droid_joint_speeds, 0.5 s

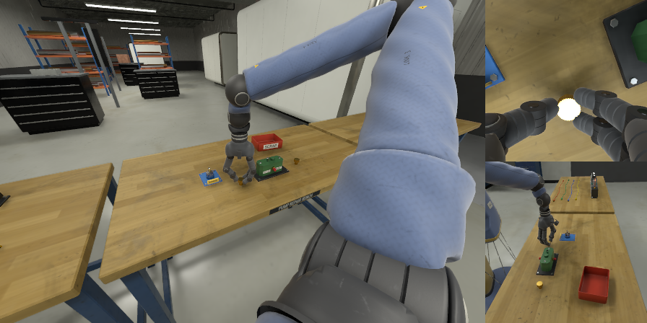R joints -11 126 9 131 -63 22 -80, 520 -487 39, 0 -1 -100, -74 -67 1, 15, tips 0 -19 176, 15 18 178, -15 19 178. Torso joints 536. Camera 116 -74 474, 59 -62 -52, -73 -69 0

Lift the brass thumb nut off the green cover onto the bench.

[-0.01, 0.00, 0.00, 0.00, 0.01, -0.01, 0.00, 0.99, 0.000, -0.014, 0.006, 0.000, 0.011, 0.003, 0.000, 0.013, 0.005, 0.000]
